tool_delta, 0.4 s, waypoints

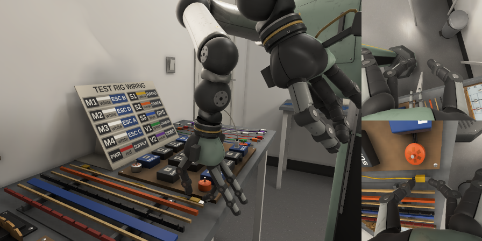R 40 284 505, -11 99 6, 86 13 -50, 28, tips 0 -23 145, 23 103 129, 0 22 147, -23 101 131. L 211 88 308, 38 86 -34, -76 8 -65, 23, tips 0 21 145, 23 -101 131, 0 -19 146, -23 -101 131. Base. Camera 317, 0 21 98, 100 0 0

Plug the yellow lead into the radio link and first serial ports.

R498500500494499489518t500491500i500499500m500509500r500502498 L500500500500500500501t500500500i500498498m500500500r500498498 B500500500
